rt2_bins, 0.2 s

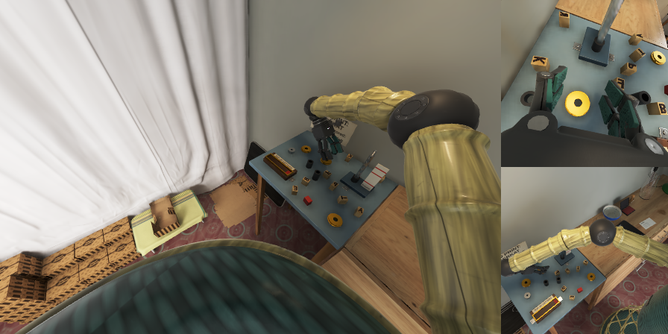R 796 148 64, -15 -69 -70, -98 21 1, 68. Camera 110 53 599, 51 45 -74, 66 -75 0

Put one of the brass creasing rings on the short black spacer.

0 129 132 129 128 128 128 100
